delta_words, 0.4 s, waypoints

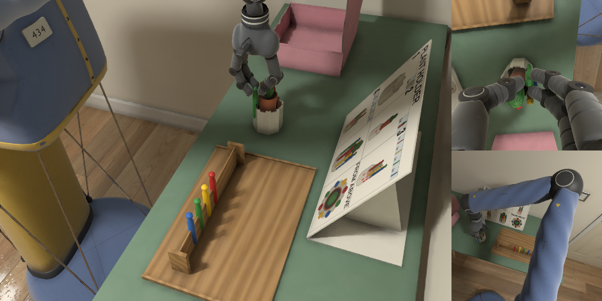R 41 665 901, 2 100 4, -86 -1 52, 6, tips 0 -15 176, 15 14 178, -15 13 178. Camera 806, -4 70 71, 100 5 0

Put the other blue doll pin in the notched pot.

R right 1 up 3 open 8t500496500i500504500m500505500
